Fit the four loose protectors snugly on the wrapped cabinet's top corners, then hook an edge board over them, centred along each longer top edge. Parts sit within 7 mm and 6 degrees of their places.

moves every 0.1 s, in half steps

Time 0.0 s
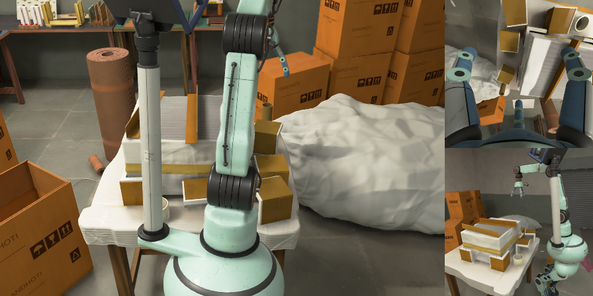C532 R533623569500600500406500533142t500418647i571541647m429541647e516569484

hold
R500494500
R500478500e500480500
R501460502e499458498
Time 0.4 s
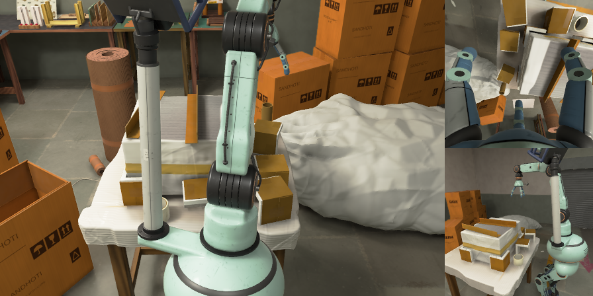C532 R533619568500600501406500533142t500418647i571541647m429541647e516568484

R501448504502500499500e499446498
R503450503e499450498
R500454500e500452500
R499468498e500452500
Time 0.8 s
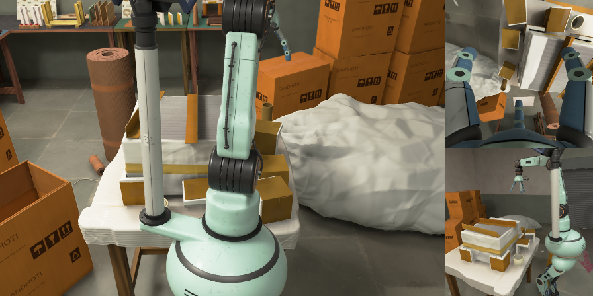C532 R533608569501600502406500533142t500418647i571541647m429541647e515557484

R499488498498500501500e500458500
R500502500
hold
hold
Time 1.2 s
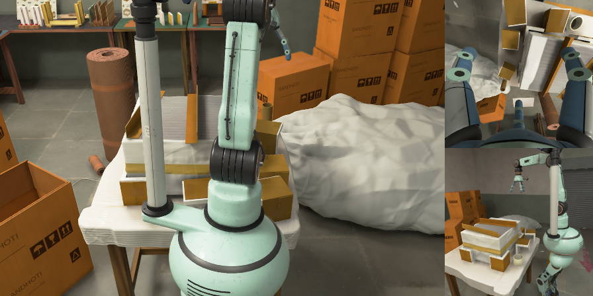C532 R534608569500600500406500533142t500418647i571541647m429541647e515551484

hold
hold
B500501500
B497504499
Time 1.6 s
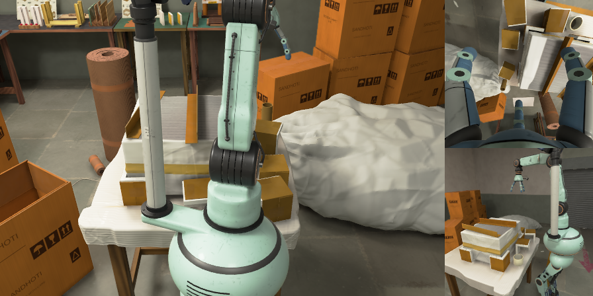C532 R534608569500600501406500533142t500418647i571541647m429541647e515552484

B494509498
B491514498
B488518497
B485522496
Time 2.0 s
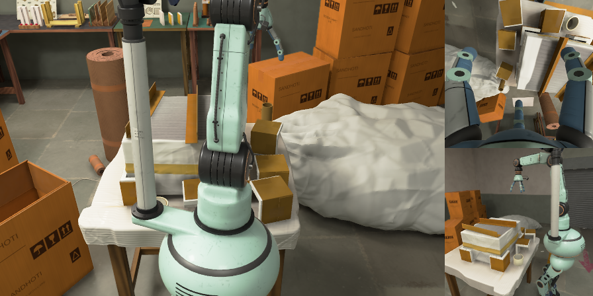C532 R527608567500600501406500534142t500418647i571541647m429541647e509552482

B482526495
B480529495
B479532495
B478534495
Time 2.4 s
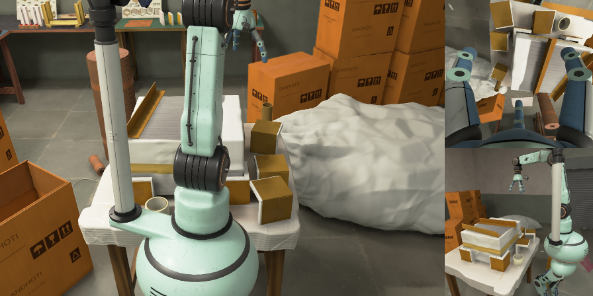C532 R512608562500600501407500536142t500418647i571541647m429541647e494552479

B476536494
B475536493
B475536493
B475537494
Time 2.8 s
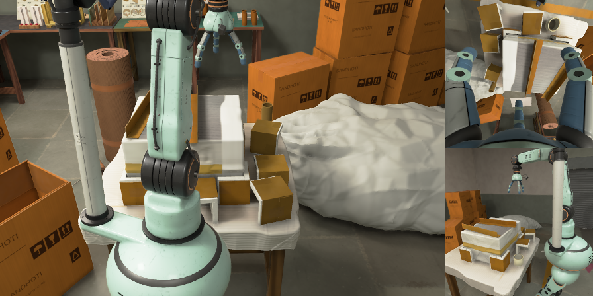C532 R496608557500600501407500538142t500418647i571541647m429541647e476552474

B476536494
B477535494
B479533494
B480531495
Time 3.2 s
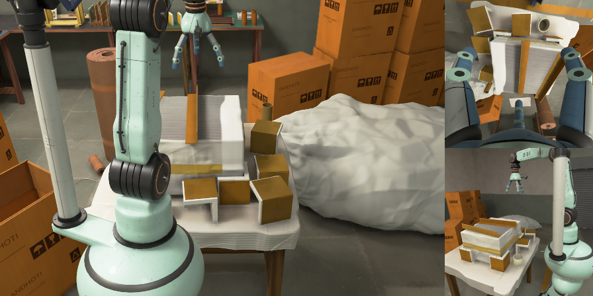C532 R480608554500600501408500539142t500418647i571541647m429541647e458552471

B481528495
B483524496
B487519497
B490515497
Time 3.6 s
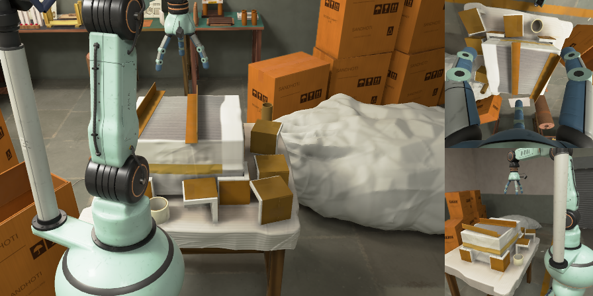C532 R468608551501600501408500540142t500418647i571541647m429541647e446552468

B493511498
B496507499
hold
hold
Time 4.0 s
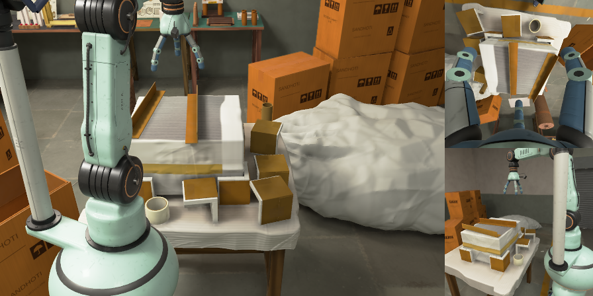C532 R466608551501600501409500541142t500418647i571541647m429541647e442552468

hold
hold
hold
hold
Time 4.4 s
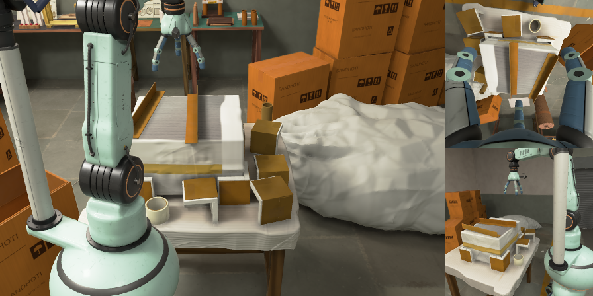C532 R466608551500600501409500540142t500418647i571541647m429541647e442552468

hold
R505514517500512500500t500502500i498499500m502499500
R508530537500528500500t500512500i490494500m510494500
R513546555500540500500i490494500m510494500
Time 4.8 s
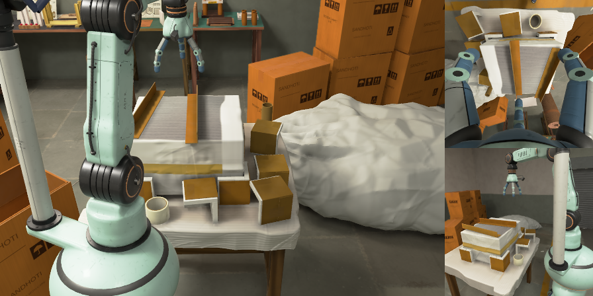C532 R467612556500600500415500553132t500426647i564537647m436537647e443553471

R513554565500548500500t500510499i491495499m509495499
R515558571500554500500t500507499i491495499m509495499
R513558569500556500500t500506500i490495500m510495500
R511558570500554500500t500505500i489494500m511494500
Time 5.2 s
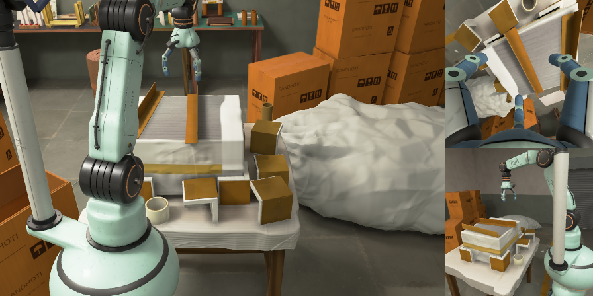C532 R470625571500600499443501582108t500435646i553531647m447531647e447558486

R510558568502552499500t500506500i489494500m511494500
R508560568502554499500t500507500i490494500m510494500
R506560567502554499500t500508500i490494500m510494500
R506564567502554499500t500509500i490494500m510494500
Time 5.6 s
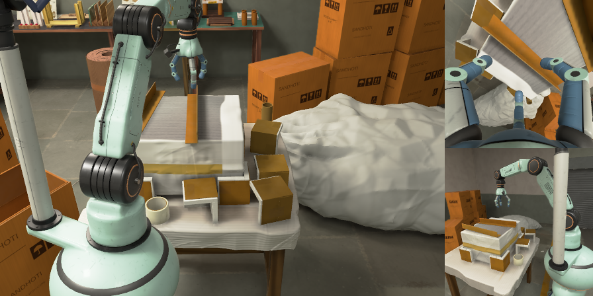C532 R472638586500600500481500598084t500444646i541524647m459524647e450568501

R505566565502554499500t500509500i490494500m510494500
R506570561500554500500t500509500i490494500m510494500
R504572555500554500500t500511500i490494500m510494500
R504572546502550499500t500512500i490494500m510494500
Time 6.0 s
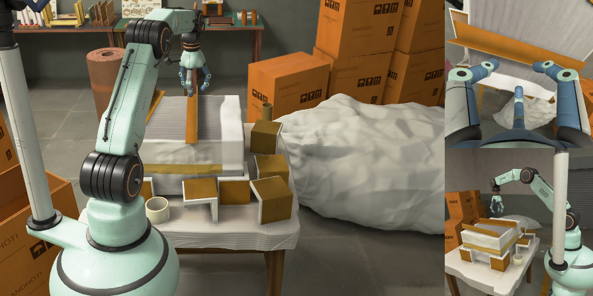C532 R473653599500600499521501598057t500457647i529517647m471517647e453580515

R504566536502546499500t500512500i494497500m506497500
R504552524502536499500t500512500i496497500m504497500
R504536514502522499500t500512500i497498500m503498500
R501518504502510499500t500502499i495497498m505497498
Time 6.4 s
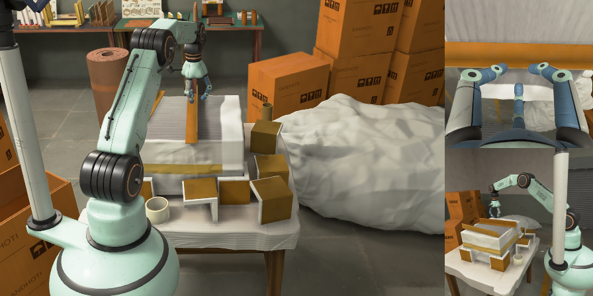C532 R474664604500600500543500590038t500471647i523513647m477513647e454587521

Rt500510496i483490493m517490493
R500498500500500500500t500503499i496498499m504498499
R500500500t500511497i491495496m509495496
Rt500499503i508505504m492505504
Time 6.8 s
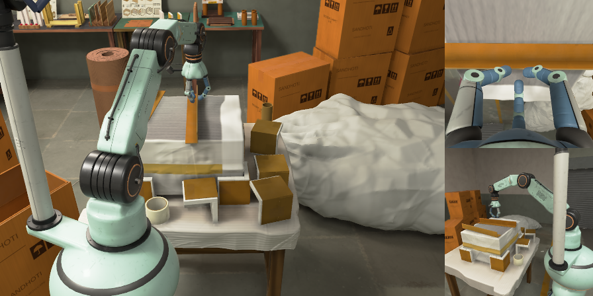C532 R473664604500600500544500590018t500479644i513508643m487508643e454588521

R499502498t500500502i504502503m496502503
R499514496t500500502
R498528494t500502499i496498499m504498499
R498538494t500502500i500500501m500500501
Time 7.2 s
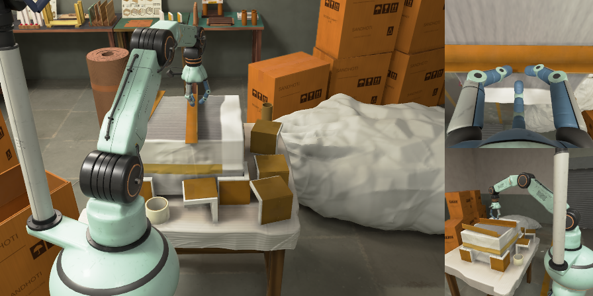C532 R473668603500600500543500590023t500479646i516509646m484509646e454587521

R499538496t500504499i495497498m505497498
R499532498t500498501i501501501m499501501
R500522500t500499501i502501501m498501501
R500512500i503502501m497502501
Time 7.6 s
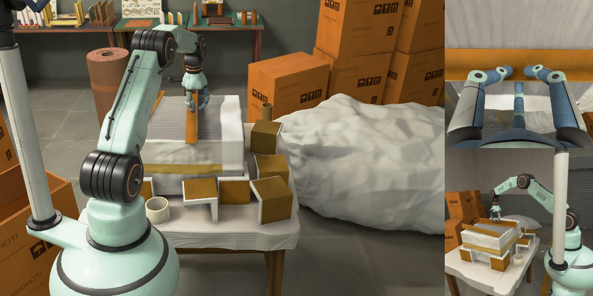C532 R473674603500600500543500590024t500478647i517510647m483510647e454589522

hold
R500502500
hold
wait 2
Rt500505500i496497500m504498500
